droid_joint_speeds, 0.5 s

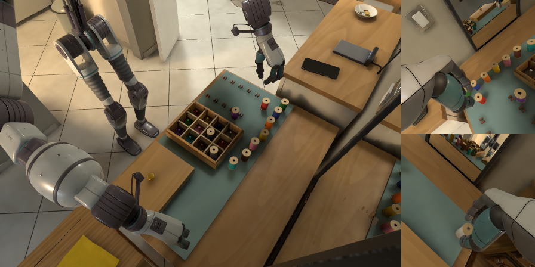R joints 58 41 -38 63 59 -55 -10, 858 -438 74, -2 0 -100, 97 25 -2, 42, tips 22 27 154, 30 89 155, 5 89 154. L joints 78 47 -73 94 51 -60 41, 796 215 182, -1 0 -100, -99 17 1, 13, tips 21 -42 153, 30 -74 154, 6 -75 154. Torso joints 543. Camera 1025 -485 899, -32 41 -85, 79 61 -1

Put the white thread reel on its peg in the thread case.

[-0.01, -0.01, 0.00, -0.01, 0.00, 0.01, -0.01, 0.67, 0.001, 0.009, -0.001, 0.000, -0.003, 0.001, 0.000, -0.006, 0.001, 0.00, 0.00, 0.00, 0.00, 0.00, 0.00, 0.00, 0.90, 0.000, 0.000, 0.000, 0.000, 0.000, 0.000, 0.000, 0.000, 0.000, 0.000]
